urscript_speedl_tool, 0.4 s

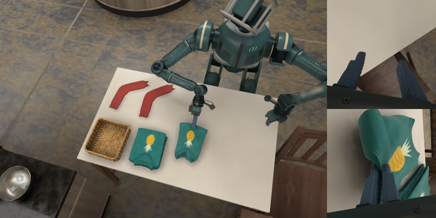R 66 1343 585, -21 64 -74, -18 -77 -62, 5. L 473 1242 549, 0 100 0, 92 0 40, 50. Base. Camera 1407, -7 88 46, 100 8 0

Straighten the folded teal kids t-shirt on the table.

speedl(in_tool([0.000, -0.077, -0.037, 0.02, 0.00, 0.00]), a=5) # right
rq_move(255) # right
speedl(in_tool([0.000, 0.000, 0.000, 0.00, 0.00, 0.00]), a=5) # left
rq_move(140) # left
set_base([0.000, 0.000, 0.000])
